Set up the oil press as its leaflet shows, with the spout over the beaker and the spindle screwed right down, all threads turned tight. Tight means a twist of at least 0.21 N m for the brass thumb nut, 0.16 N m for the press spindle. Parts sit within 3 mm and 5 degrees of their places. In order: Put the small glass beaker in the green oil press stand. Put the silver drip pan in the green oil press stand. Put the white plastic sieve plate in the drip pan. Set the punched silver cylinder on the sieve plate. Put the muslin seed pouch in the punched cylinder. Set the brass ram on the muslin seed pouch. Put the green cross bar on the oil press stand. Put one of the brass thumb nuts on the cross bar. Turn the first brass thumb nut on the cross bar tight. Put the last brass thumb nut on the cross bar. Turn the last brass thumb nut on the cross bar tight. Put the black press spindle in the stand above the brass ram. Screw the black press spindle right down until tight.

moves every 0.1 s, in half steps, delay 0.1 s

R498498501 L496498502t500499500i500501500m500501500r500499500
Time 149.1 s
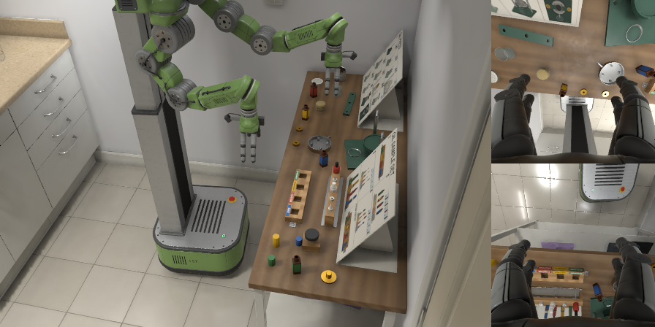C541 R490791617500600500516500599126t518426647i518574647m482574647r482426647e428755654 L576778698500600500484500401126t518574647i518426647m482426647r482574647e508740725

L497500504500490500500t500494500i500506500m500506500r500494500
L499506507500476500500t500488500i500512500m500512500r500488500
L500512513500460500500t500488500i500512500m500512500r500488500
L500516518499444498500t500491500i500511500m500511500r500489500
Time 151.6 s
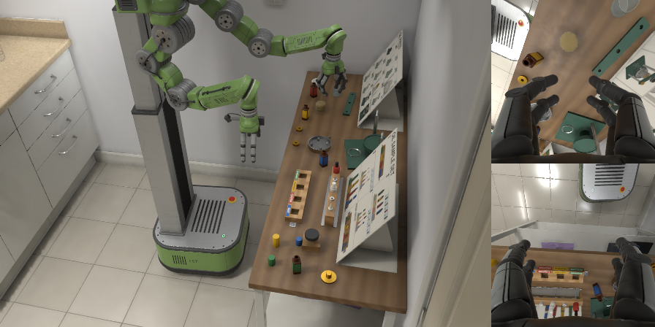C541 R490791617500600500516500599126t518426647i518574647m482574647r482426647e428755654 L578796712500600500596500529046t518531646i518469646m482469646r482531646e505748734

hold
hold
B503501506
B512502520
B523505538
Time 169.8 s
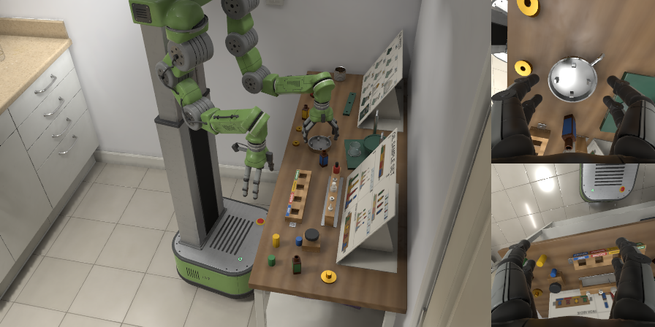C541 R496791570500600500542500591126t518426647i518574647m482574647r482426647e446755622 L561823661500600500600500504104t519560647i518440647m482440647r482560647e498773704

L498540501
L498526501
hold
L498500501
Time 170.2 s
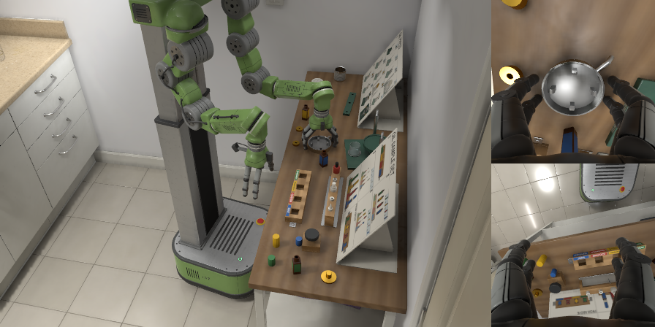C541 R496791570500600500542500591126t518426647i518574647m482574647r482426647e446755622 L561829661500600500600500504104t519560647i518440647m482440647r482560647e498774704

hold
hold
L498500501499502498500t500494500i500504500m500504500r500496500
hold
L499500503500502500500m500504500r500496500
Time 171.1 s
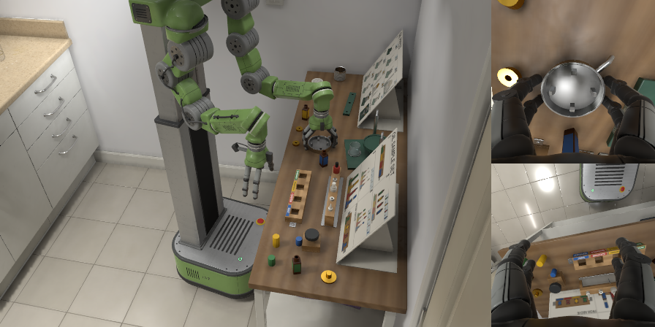C541 R496791570500600500542500591126t518426647i518574647m482574647r482426647e446755622 L561829661500600500600500503091t519554647i518447647m482447647r482552647e497774705

Lt500497500i500504500m500505500r500495500
L499500503500498500500i500504500
Lt500497500i500504500m500499500r500501500
Lt500499500i500504500m500504500r500495500
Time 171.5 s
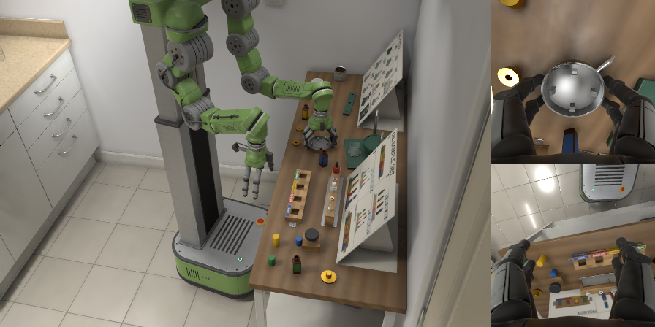C541 R496791570500600500542500591126t518426647i518574647m482574647r482426647e446755622 L561829661500600500600500503085t519551646i518450647m482450647r482551647e497774705

L498498501t500493500i500512500m500514500r500486500
Lt500487500i500521499m500523499r500477499
Lt500485500i500522499m500523499r500476499
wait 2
L498476501
L502450499498494501500
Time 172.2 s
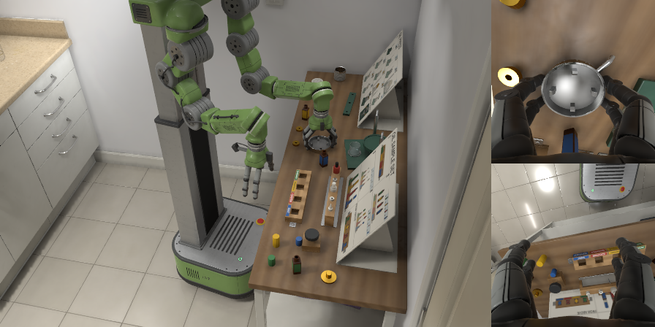C541 R496791570500600500542500591126t518426647i518574647m482574647r482426647e446755622 L561827661500600500600500504083t519550647i518451647m482451647r482550647e497774705

L520424495498476501500
L538408488500454500500
L555400481500434500500
L567404478500420500500
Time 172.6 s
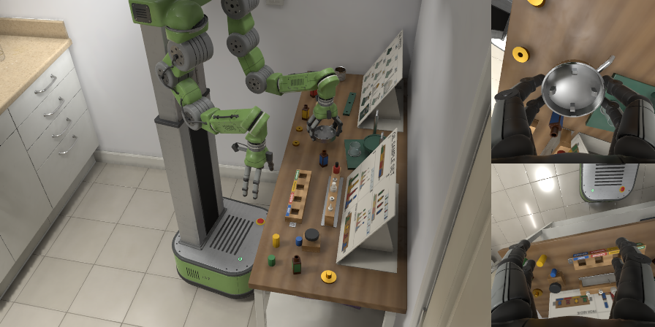C541 R496791570500600500542500591126t518426647i518574647m482574647r482426647e446755622 L568809659500600499594500534083t519550647i518451647m482451647r482550647e506770699

L572412475500414500500
L572420475501414502500
L571424476501414502500
L567424478500414500500
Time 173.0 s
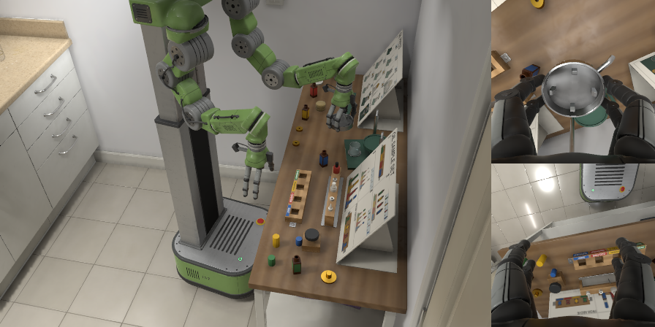C541 R496791570500600500542500591126t518426647i518574647m482574647r482426647e446755623 L584792653499600500555500584083t519550647i518451647m482451647r482550647e522757691

L567432478499416498500
L569442477499416498500e564440471
L569464477499416498500e560448472
L570482479499414498500e555456477
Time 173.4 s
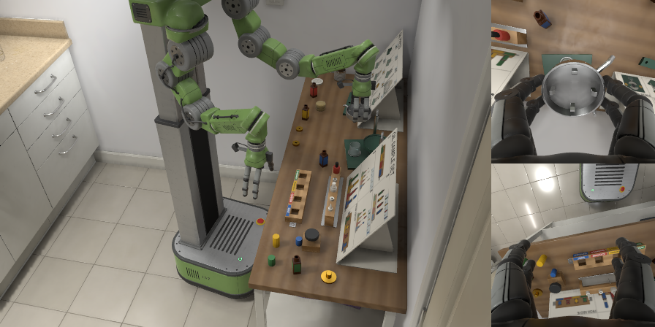C541 R496791570500600500542500591126t518426647i518574647m482574647r482426647e446754623 L601781648499600500486499599083t519550647i518451647m482451647r482550647e536744684

L565496479499418498500
L561496479498424496500
L550496484498438496500
L535494489499456498500
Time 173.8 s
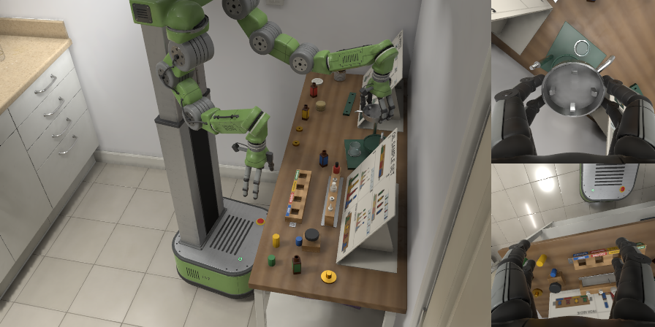C541 R496791570500600500542500591126t518426647i518574647m482574647r482426647e446755623 L613780644499600501442499582083t519550647i518451647m482451647r482550647e547737679

L516496496499476498500
L503498501
L498500501
hold
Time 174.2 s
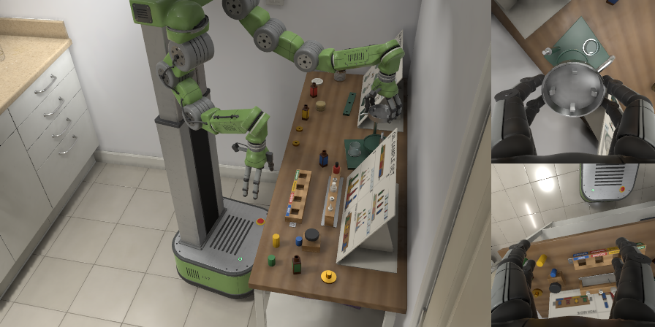C541 R496791570500600500542500591126t518426647i518574647m482574647r482426647e445755623 L615780643500600500434500575083t519550647i518451647m482451647r482550647e549735679

hold
hold
L496516502499500498500
L496538502
L496562500
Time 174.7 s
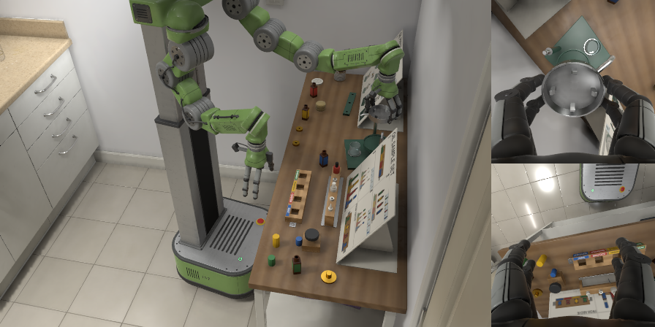C541 R496791570500600500542500591126t518426647i518574647m482574647r482426647e446755623 L615783643500600500434500575083t519550647i518451647m482451647r482550647e548737679

L497576499
L498586501
L498586501
L496572502
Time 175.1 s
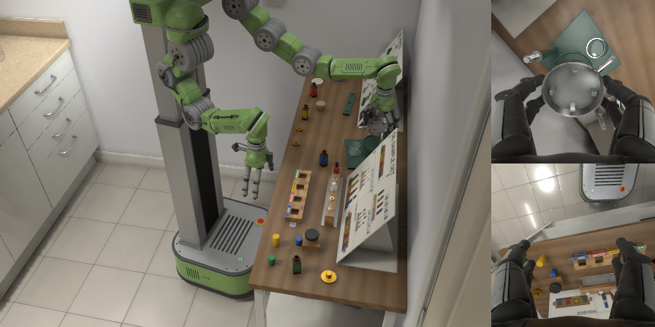C541 R496791570500600500542500591126t518426647i518574647m482574647r482426647e446755623 L615800643500600500434500575083t519550647i518451647m482451647r482550647e547741679

L496548502
L498524501
L497508504
hold
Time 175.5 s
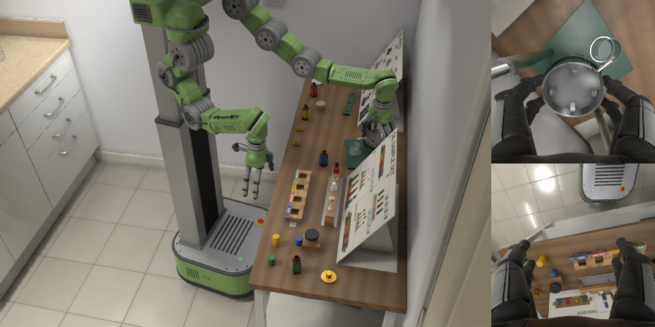C541 R496791570500600500542500591126t518426647i518574647m482574647r482426647e446755623 L615810643500600500434500575083t519550647i518451647m482451647r482550647e547742679

hold
L498498501
hold
hold
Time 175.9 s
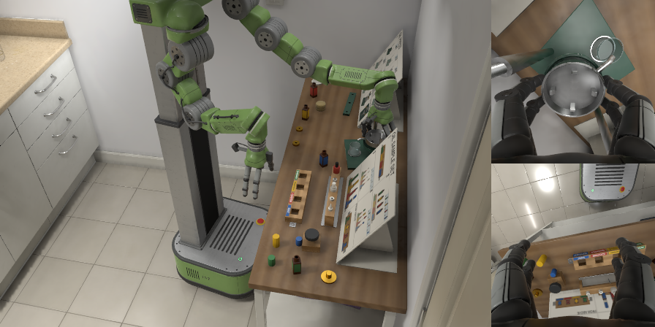C541 R496791570500600500542500591126t518426647i518574647m482574647r482426647e446755623 L615810643500600500434500575083t519550647i518451647m482451647r482550647e547742680

L498496501
hold
L496500502
L496504502500502500500
L496508502
